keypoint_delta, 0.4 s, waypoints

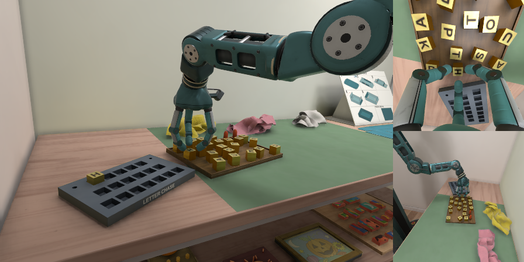R -4 198 600, 0 100 0, 19 0 -98, 32, tips 0 -25 153, 21 12 153, -21 12 152. Camera 248, 1 26 96, 100 -6 0

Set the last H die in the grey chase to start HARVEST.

R499514501501499495500499504i500500500m501499500
